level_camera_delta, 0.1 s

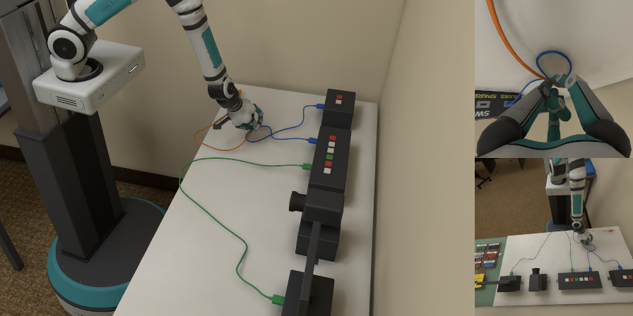R 59 960 1276, 44 84 31, 40 -49 77, 39, tips 0 28 100, 8 -3 147, 20 28 147, -12 16 147, -9 -4 148. Base. Camera 1012, 0 66 75, 100 0 0

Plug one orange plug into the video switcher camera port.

R486508469496494498501t500500500i481500488m500500500r500500500l510503495
